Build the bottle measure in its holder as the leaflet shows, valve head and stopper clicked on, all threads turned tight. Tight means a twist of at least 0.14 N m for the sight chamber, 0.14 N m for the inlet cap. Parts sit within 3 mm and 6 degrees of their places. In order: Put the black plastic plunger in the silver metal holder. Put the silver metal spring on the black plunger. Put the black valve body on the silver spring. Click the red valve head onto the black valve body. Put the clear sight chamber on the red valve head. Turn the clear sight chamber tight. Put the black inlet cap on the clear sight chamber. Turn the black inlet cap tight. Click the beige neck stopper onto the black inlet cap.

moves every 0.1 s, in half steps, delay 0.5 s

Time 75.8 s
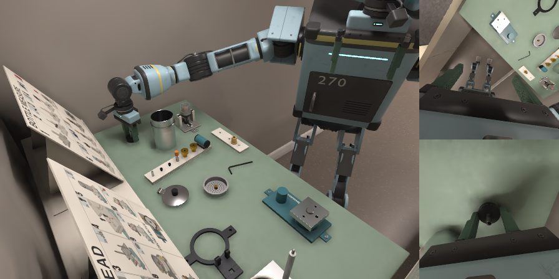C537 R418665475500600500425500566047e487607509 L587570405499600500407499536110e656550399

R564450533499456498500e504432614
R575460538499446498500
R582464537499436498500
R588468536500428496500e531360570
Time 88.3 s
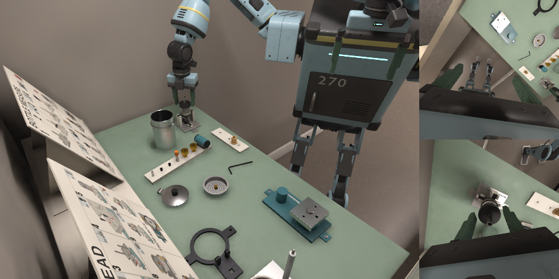C537 R471642499499600499598500481059e508530535 L587570405499600500407499536110e656550399

R500500500500398500500
R500500500500398500500
R500500500500398500500
R500500500500398500500
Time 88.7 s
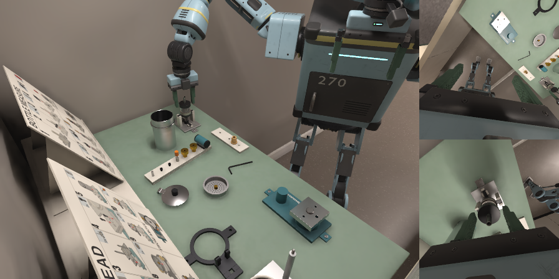C537 R471642499499600499587501549059e507536544 L587570405499600500407499536110e656550399

R499500498500396500500
R500500500502396499500
R500500500500396500500
R500500500500398500500
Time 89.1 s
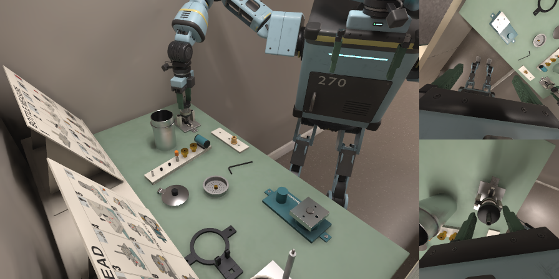C537 R472642499499600499527501596059e506542552 L587570405499600500407499536110e656550399

R500500500500398500500
R500502500500398500500
R500500500500396500500
R499500498500398500500
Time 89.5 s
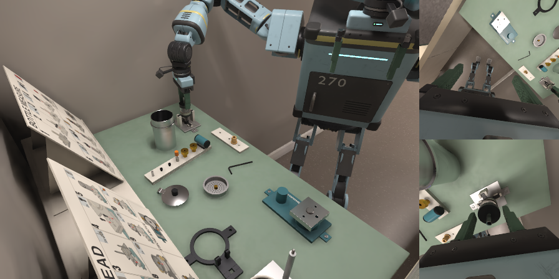C537 R471642499500600500451500587059e505547556 L587570405499600500407499536110e656550399

R500500500500398500500
R500500500500396500500
R500500500500396500500
R500500500500398500500
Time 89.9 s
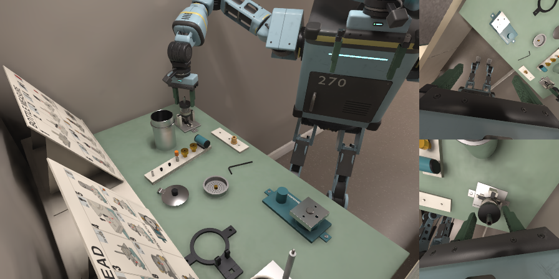C537 R471642499500600499404500527059e504551559 L587570405499600500407499536110e656550399

R500500500500400500500
R500500500500398500500
R500500500500402500500
R500500500500420500500
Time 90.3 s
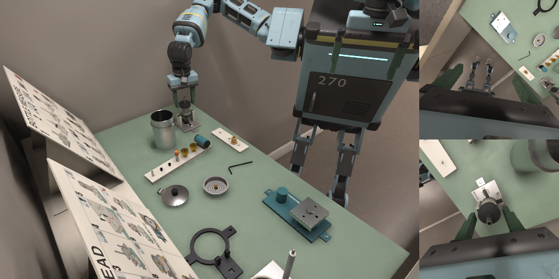C537 R471642499500600499413499451059e504554561 L587570405499600500407499536110e656550399

R500500500500442500500
R500500500500470500500
R502500499500490500500
hold
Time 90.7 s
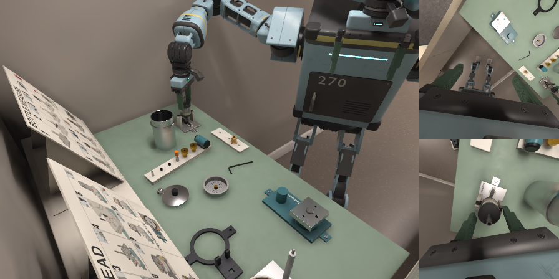C537 R471642499500600500473500404059e504557562 L587570405499600500407499536110e656550399

R500500500
R500500500500502500479
R500500500500504500500
R500500500500510500500
